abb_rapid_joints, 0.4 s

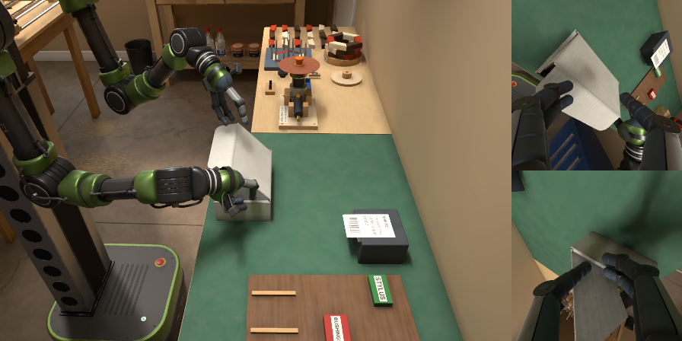R joints 12 -1 108 54 -55 140, 584 -185 93, 38 42 -82, -82 -27 -51, 16, tips 0 -17 145, 12 16 147, -12 16 147. L joints -22 9 125 20 -72 157, 548 -18 234, 37 -23 -90, 59 -69 42, 67, tips 0 43 146, 12 -42 147, -12 -42 147. Torso joints 677. Base. Camera 674 -935 813, -6 77 -64, 100 6 -3
T_ROB_R: MoveAbsJ [12.1,-1.4,107.6,53.8,-54.5,140.4], vmax, fine, tool0;
T_ROB_R: g_MoveTo 15.6;
T_ROB_R: Set_thumb [0.0,-16.6,145.4];
T_ROB_R: Set_index [11.5,16.2,146.8];
T_ROB_R: Set_middle [-11.5,16.2,146.9];
T_ROB_L: MoveAbsJ [-22.1,9.1,125.3,19.8,-71.7,156.9], vmax, fine, tool0;
T_ROB_L: g_MoveTo 67.3;
T_ROB_L: Set_thumb [0.0,42.6,145.5];
T_ROB_L: Set_index [11.5,-41.7,146.6];
T_ROB_L: Set_middle [-11.5,-41.9,146.9];
Set_torso [676.9];
Set_base [0.0,0.0,0.0];

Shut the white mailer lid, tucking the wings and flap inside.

T_ROB_R: MoveAbsJ [11.4,-1.4,106.2,54.0,-53.3,139.5], vmax, fine, tool0;
T_ROB_R: g_MoveTo 15.7;
T_ROB_R: Set_thumb [0.0,-16.8,144.9];
T_ROB_R: Set_index [11.5,16.6,146.2];
T_ROB_R: Set_middle [-11.5,16.1,147.0];
T_ROB_L: MoveAbsJ [-22.4,10.1,124.0,19.6,-71.7,158.3], vmax, fine, tool0;
T_ROB_L: g_MoveTo 67.8;
T_ROB_L: Set_thumb [0.0,43.6,145.5];
T_ROB_L: Set_index [11.5,-41.5,146.7];
T_ROB_L: Set_middle [-11.5,-42.3,146.9];
